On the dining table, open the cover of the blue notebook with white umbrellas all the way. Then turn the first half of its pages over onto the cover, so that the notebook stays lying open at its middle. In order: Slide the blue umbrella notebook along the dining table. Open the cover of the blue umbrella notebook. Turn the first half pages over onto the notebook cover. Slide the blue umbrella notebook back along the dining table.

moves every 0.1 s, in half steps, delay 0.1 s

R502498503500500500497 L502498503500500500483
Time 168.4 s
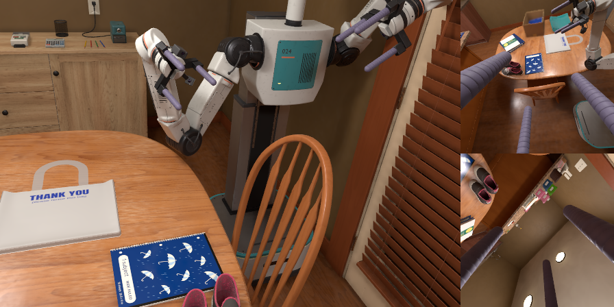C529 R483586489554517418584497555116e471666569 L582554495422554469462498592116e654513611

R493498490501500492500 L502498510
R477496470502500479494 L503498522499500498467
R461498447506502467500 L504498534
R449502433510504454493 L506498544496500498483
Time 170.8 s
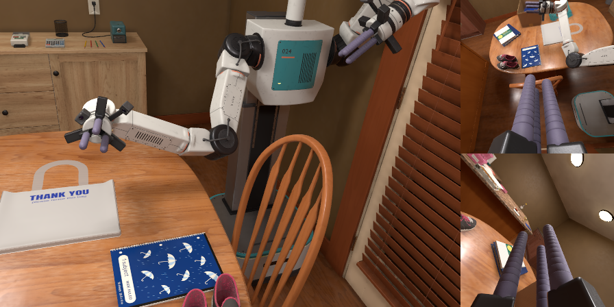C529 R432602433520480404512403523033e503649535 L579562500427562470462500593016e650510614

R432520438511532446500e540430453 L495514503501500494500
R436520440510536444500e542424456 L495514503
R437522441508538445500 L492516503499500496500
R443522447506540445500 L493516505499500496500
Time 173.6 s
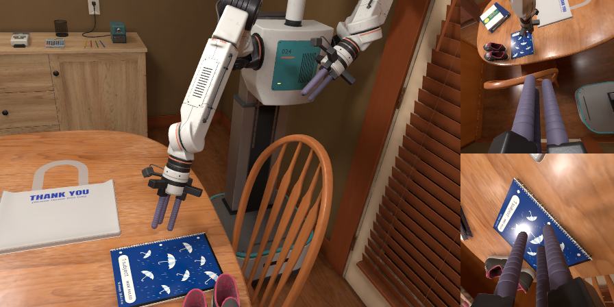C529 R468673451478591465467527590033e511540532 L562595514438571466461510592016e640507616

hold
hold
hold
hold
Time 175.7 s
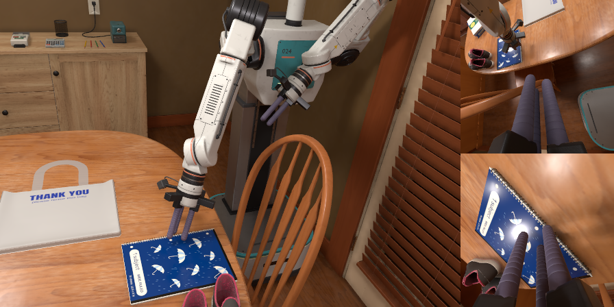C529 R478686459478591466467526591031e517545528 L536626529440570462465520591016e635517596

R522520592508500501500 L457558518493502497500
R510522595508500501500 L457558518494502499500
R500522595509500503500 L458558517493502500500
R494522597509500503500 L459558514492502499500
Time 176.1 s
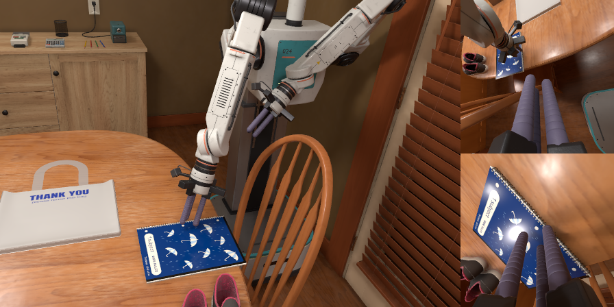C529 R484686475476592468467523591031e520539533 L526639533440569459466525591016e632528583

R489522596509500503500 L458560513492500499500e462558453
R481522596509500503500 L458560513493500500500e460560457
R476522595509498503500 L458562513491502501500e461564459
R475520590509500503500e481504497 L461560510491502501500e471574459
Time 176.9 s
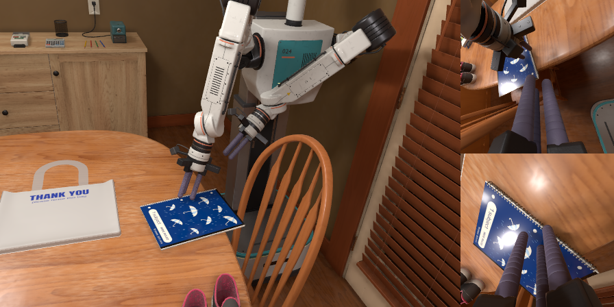C529 R478686506475593475466516593032e512531538 L509664537439564453468534588016e619556565

hold
hold
R498502511
R500486507 L498500501
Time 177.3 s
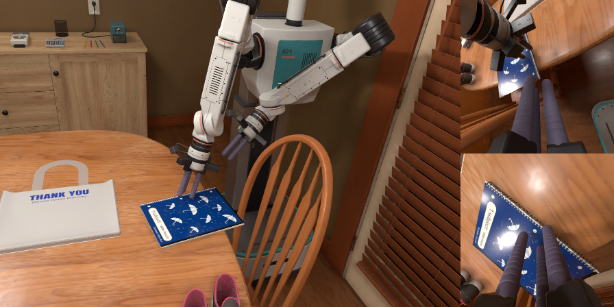C529 R478686508475594476467515593032e512531538 L509665538439564453468535588016e619557565

R507472495508498501500 L493502500501498502500e507516493
R515464490517496500500 L486506498501498504500e507534485
R526466475520496501500 L480512492502498506500e505550482
R537472459519498499500 L470518489502496506500e499560481
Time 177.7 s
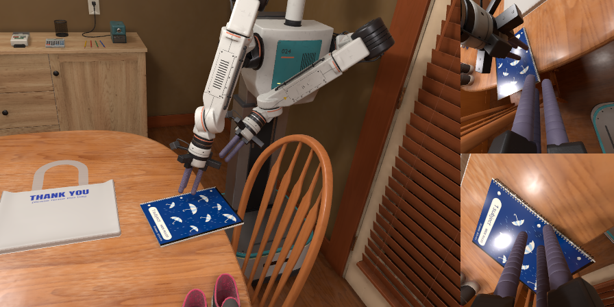C529 R480681506475595484465507593033e519528541 L506666537439563453467533588016e620561563

R543480453520498498500 L465520488503496505500e497566482
R542486451520496498500 L465520488502498503500e499568484
R542492451520496498500 L468520488501498504500e498568487
R542494451519498496500 L468520488502496506500e498570490
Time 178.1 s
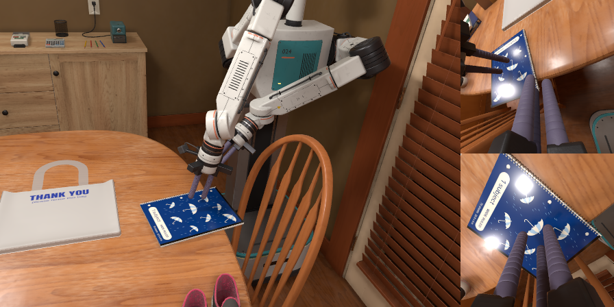C529 R489677495476597498462493592033e534532541 L499671533438563453464530588016e619574560

R542498451518498497500 L469520487e497572492
R543500450519496499500 L469520487501498504500e497572495
R545506452520496498500 L471520486502496506500e499570498
R543512453519498496500 L471522486502496506500e491572501
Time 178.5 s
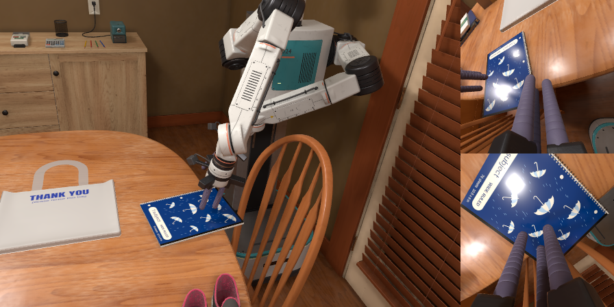C529 R498677483477597512460480589033e540540536 L491676530437561452461527588016e618589558

R538520454518498497500 L470522485502496506500e493572505
R535526459518496497500 L471522483e493570507
R526530475518496497500 L474522484502498503500e492570510
R513528491518496497500 L476522483503496505500e489568512
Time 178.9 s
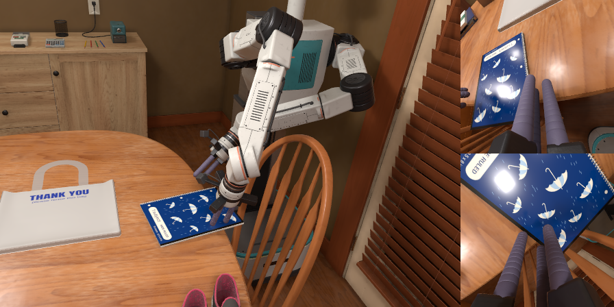C529 R506683474479594526458467585033e539553528 L485682526436560452458525587016e616604559

R504524499 L481518487502496506500e494554512
R501522502502500499500 L487512492501498504500e495542511
R504512502 L493504497
L500500500500498503500
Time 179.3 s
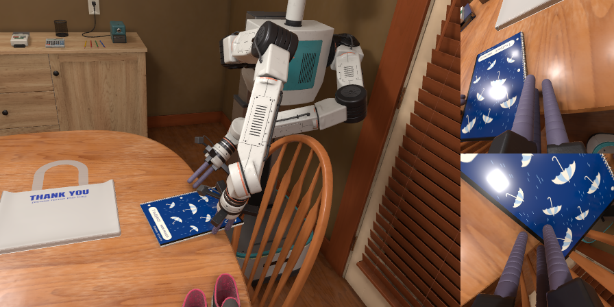C529 R507688473479593532456462582033e537562524 L481685523435559452455522587016e615615561

R502506503500500500500
hold
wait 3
L502498499
hold
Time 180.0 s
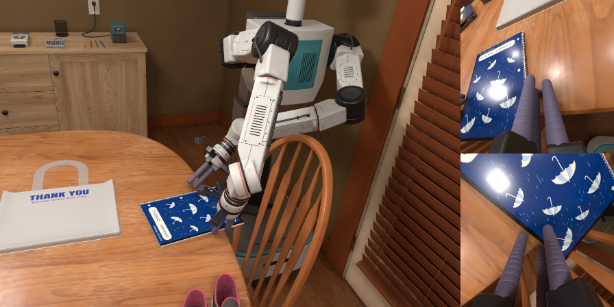C529 R507688473479593531456462582033e537562524 L481686523435558451454521586016e615617562

hold
hold
R496502515 L505502497500502500500
R490500524500502500500 L509506492
R487500526 L508504490
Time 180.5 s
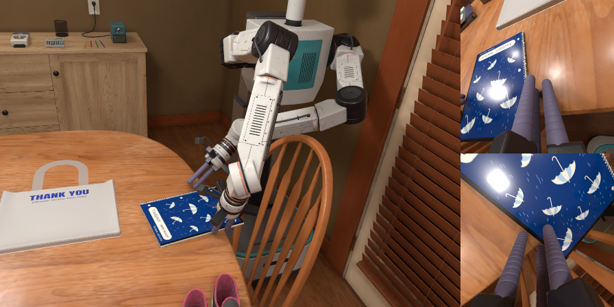C529 R507688473479593531456463582034e537561524 L481686522435558452455521587016e615617562

R489498522 L505500494
R493492515 L504498495
R495480511
R496464512
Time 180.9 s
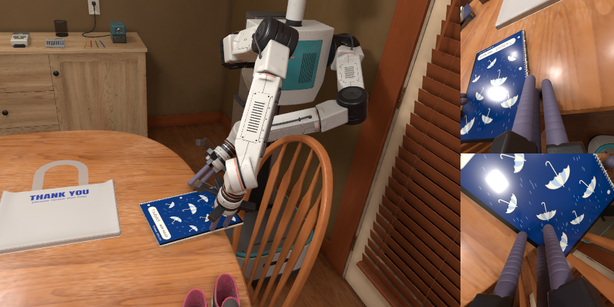C529 R505687476480593531457464583034e537559525 L482687521434558453456521587015e616617562

R494448516
R490432521 L507498493
R487420526
R482414534
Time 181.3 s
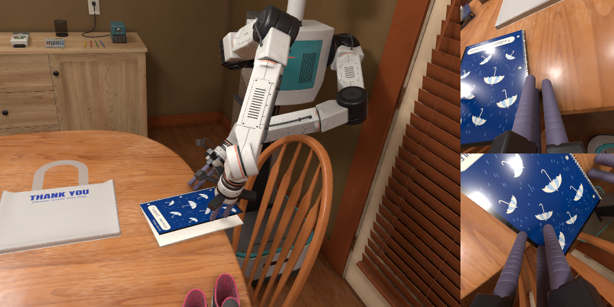C529 R505676477480593530457464583034e537550529 L481686521434558453456520587015e616617562

R479416544 L507498495
R474426554
R469438563 L505500497
R463456572 L504500499
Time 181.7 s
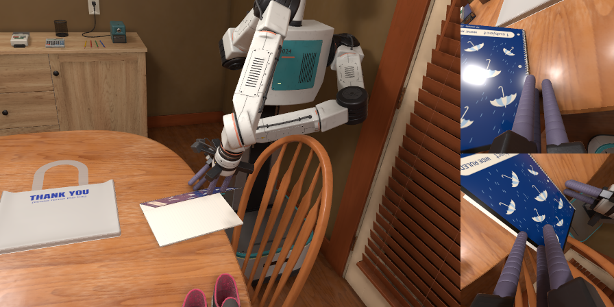C529 R501659485480593530457464583033e536536538 L482686521434558452455521587016e616617562

R465468568 L501500504
R479482546
L500498503
hold
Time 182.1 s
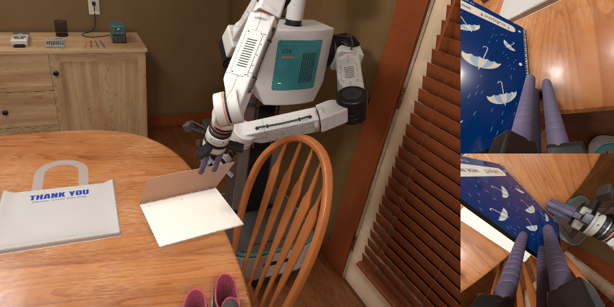C529 R494652498480593531457463582033e535527546 L482687521435558452455521587016e616617562

R501498502
hold
hold
L501496504
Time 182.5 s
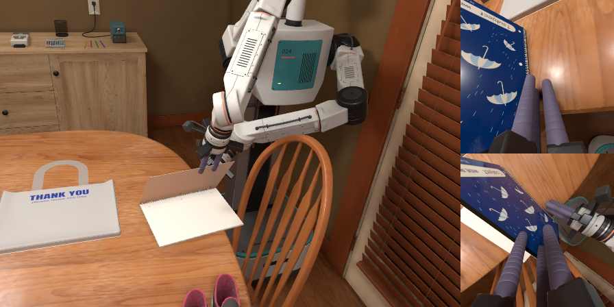C529 R494652498479593532457462582033e535527546 L482687521435558452455521587016e616617562

R502496503 L501496504
hold
hold
hold
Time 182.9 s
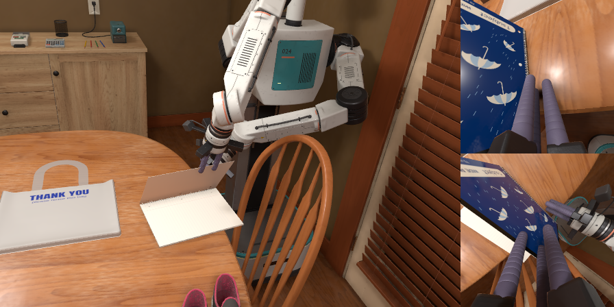C529 R494652498479593532457462582033e535527546 L482686521435558452455521587016e616617562

R494492516492504489500 L515494519
R486486532484508474500 L534490535
R481478543481506469500 L555488544
R480478548481504469500 L570490549500502500500
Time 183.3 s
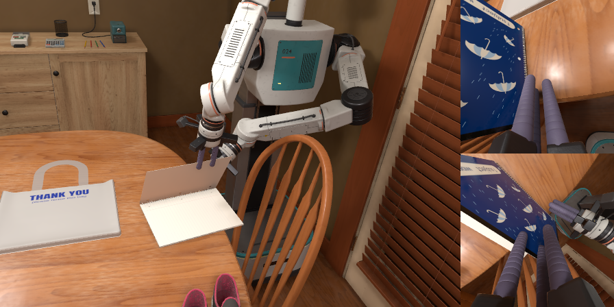C529 R492650502492596525456474586033e528521550 L487685526435558452455521587016e620617561

R482482547482504471500 L582492548
R482484547484502470500 L581494543
R478488549484500470500e399478558 L566496535
R478494552481500469500e417486553 L545498527
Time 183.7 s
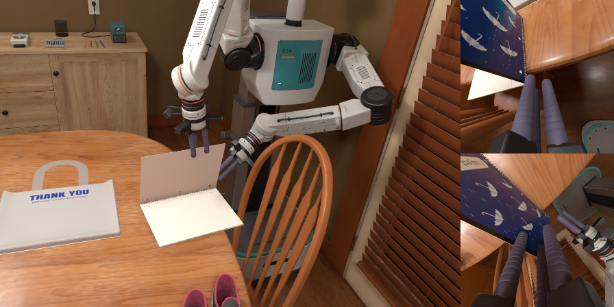C529 R487647512515598512454496589033e506511564 L504684535434558452455521587016e637616561

R477498550482500471500e430494544 L525498514
R478498549482498471500e433500537 L509498506
R480504548482496471500e442506526
R478508549482496474500e457510508
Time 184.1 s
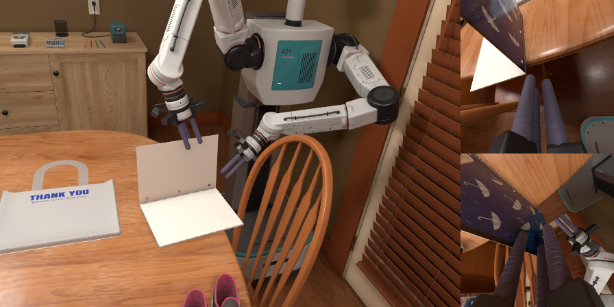C529 R482646523537593498455520587033e489508576 L508683538434558452456521587016e643615562

R478512549482496474500e463514496
R480514548480496475500e456522489
R480518548480494478500e448528488
R480522548481494479500e446532482
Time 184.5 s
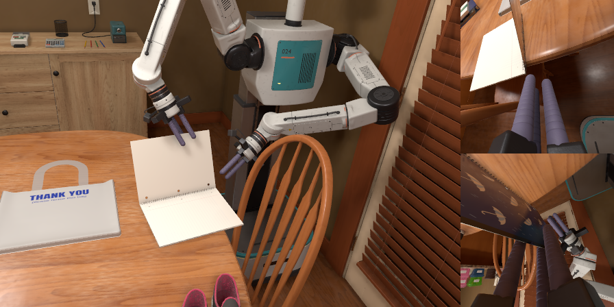C529 R477650533555582486459541581033e479511577 L508684538434558453456521587016e643615562

R473532555488496486500e464536459
R467542564e488540433
R469554563e489552418
R472566558e481566413
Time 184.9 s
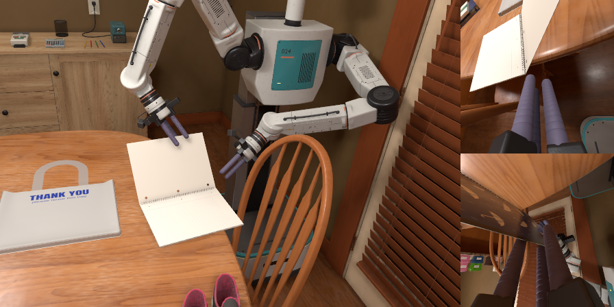C529 R471658546562576482461550577033e471519569 L508684538434559452456521587016e643615562

R477570550e466572431
R479568544e454566462
R484562536e450556484
R488554528
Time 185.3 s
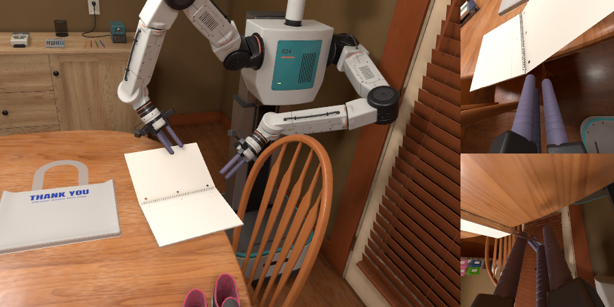C529 R466674556562576482461550577033e464533555 L508684538434559453456521587016e643615562

R494542519
R496532512
R496524512
R496518512
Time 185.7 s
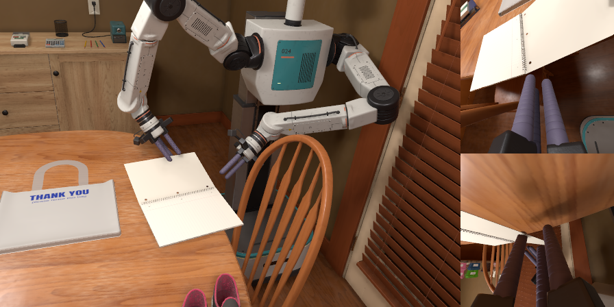C529 R464683559562576482461550577033e456542555 L508684538434559452456521587016e643615562

R496510512
R495502511
R495498513
R494498516
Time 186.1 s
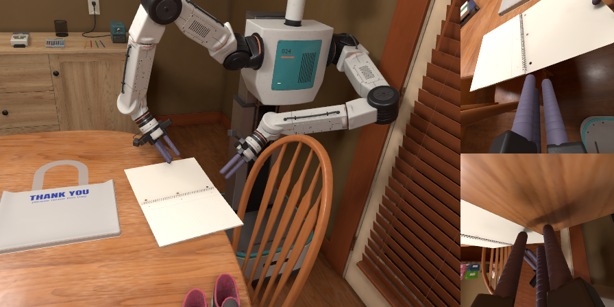C529 R463685562562576482461550577033e453544555 L508684538434559452456521587016e643615562

hold
hold
R501496502
hold
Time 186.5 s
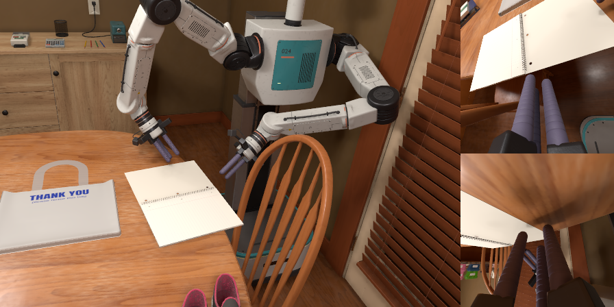C529 R462685563562576482461550577033e452545555 L508684538434559452456521587016e643615562

hold
hold
R501500502 L501498502
L503500500
hold
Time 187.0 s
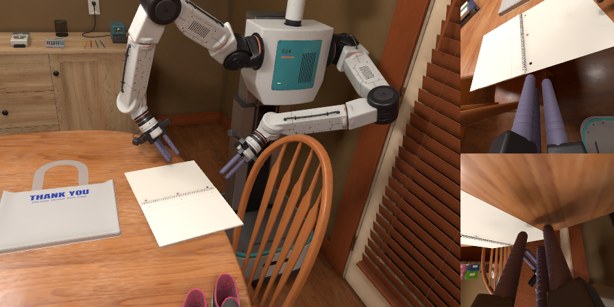C529 R462685563562576482461550577033e452545555 L508684538434558453456521587016e643615562

R501498502 L501498502
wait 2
R504478495506500508500
R508458487510500515500
R522450468513502518500e594440474
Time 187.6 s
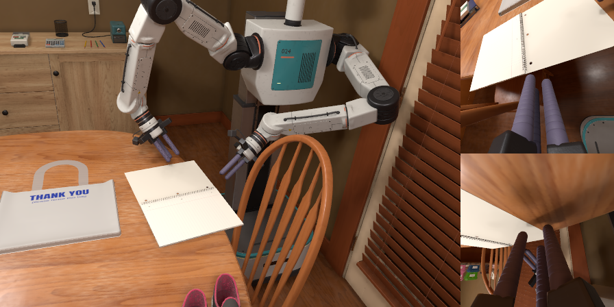C529 R462684562560578483460548578033e455542555 L508684538434559452456521587016e643615562

R533450450513502518500e607442475
R540458435511500516500e610450477
R543468429511500516500e612462478
R543476426513500518500e612474478
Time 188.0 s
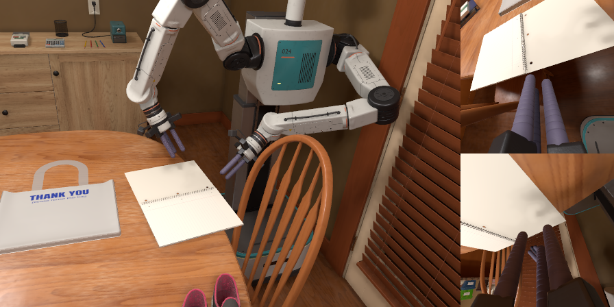C529 R468674552549587491454534582033e478529549 L509684537434558452456521587016e643615562

R545478425513502518500e610482479
R547484424511502516500e608494481
R548488422511500516500e607506482
R548492422511500516500e605514483
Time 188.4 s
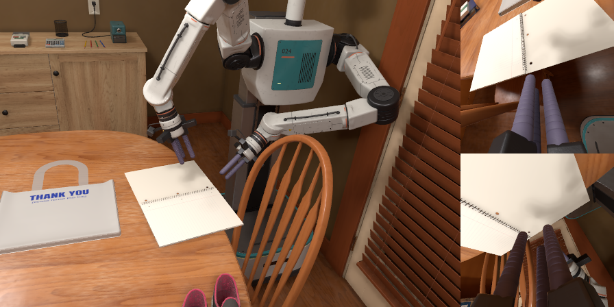C529 R478669535536593500451519585033e503525545 L508684537434558452456521587016e643615562

R547494424510502518500e601522484
R547498424510502518500e593530484
R549500424511500516500e586538484
R549504424511500516500e581546483
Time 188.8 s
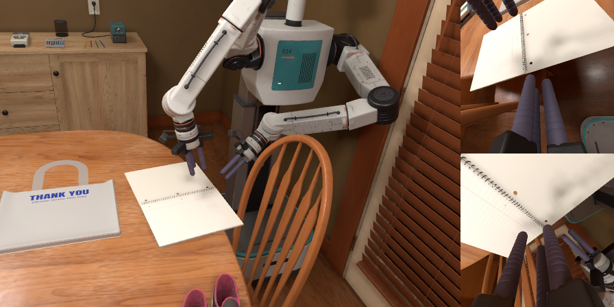C529 R488669517523597509450504587033e527529542 L508684537434558452456521587016e643615562

R549508424511502516500e575552482 L498498501
R548512425510502518500 L489498495
R549516427511500519500 L478496489
R549522427513500518500 L466496482500502500500
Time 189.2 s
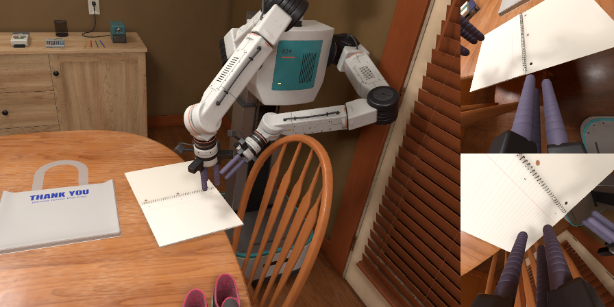C529 R499671500510598518451489587033e543540538 L507684537434558452456521587016e642615562

R548528430511502516500e538576474 L457496476
R545536435510502518500e532582473 L452498473
R545544442510500518500e521584471 L450500474
R535544459510500518500e513580474 L451502475
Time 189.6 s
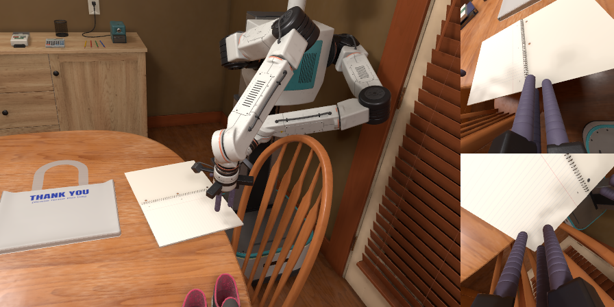C529 R510678484497596528454474585033e552556533 L498684531434559453456521588016e633615561

R521538478510502518500e511570480 L453504474
R510528493507500510500e501550484 L462506480
R503520500502500503500 L473506489
R500512503 L485502496
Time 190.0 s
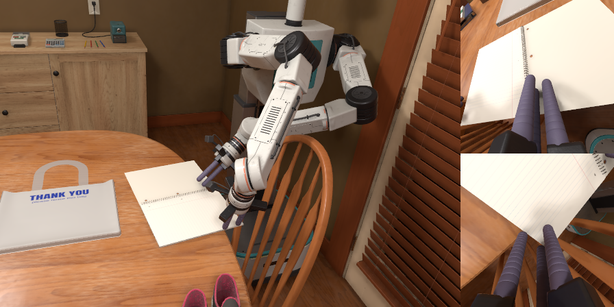C529 R515687477486592536458462582033e555569529 L488685525434559453456521588016e622616561

hold
hold
hold
R498496511 L505500497
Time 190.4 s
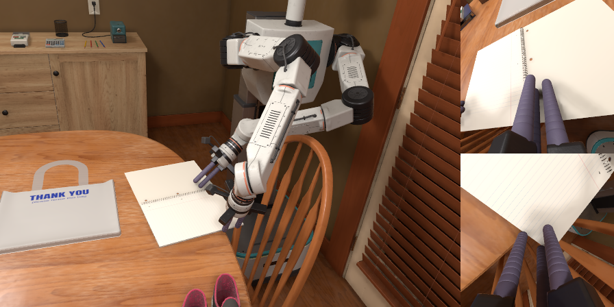C529 R515688477486592536458462583033e555571529 L486686525434559453456521588016e620616561

R493498517 L508502490
R493498517 L508502490
R496496515 L506502491
R496492512 L505500494
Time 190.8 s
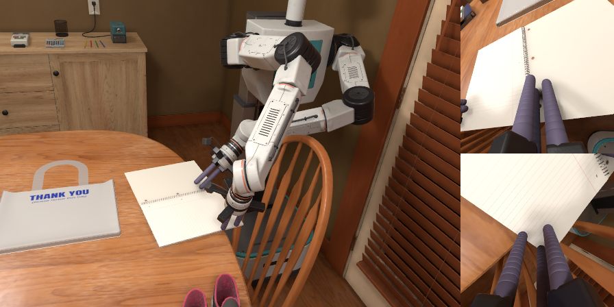C529 R514688479486593535458462583034e555570529 L487686523434558453456521588015e621616561

R495484511
R495466511
R495448513
R491432518e507464517
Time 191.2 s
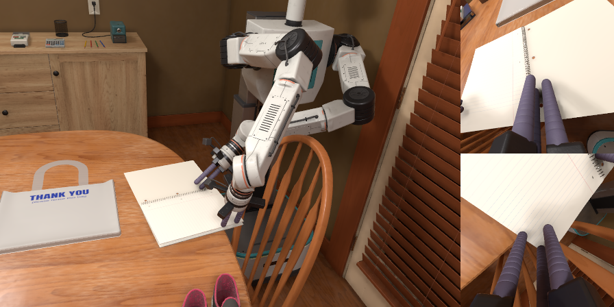C529 R514685480486593534458463583034e556566531 L487686523433559454457520588015e621616561

R488420525e506454523 L505500497
R484414533e488434525
R481416543e473420528 L503500498
R474424554e476424532
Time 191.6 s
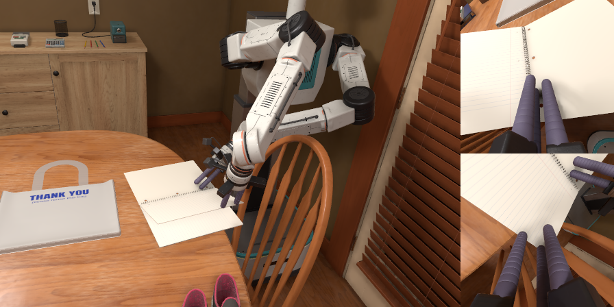C529 R512668483486593534458463583034e556554536 L487686523433558454457520588015e621616561

R470438562e475430534 L503500500
R464456574e474440533
R461474581 L503500498
R477486550
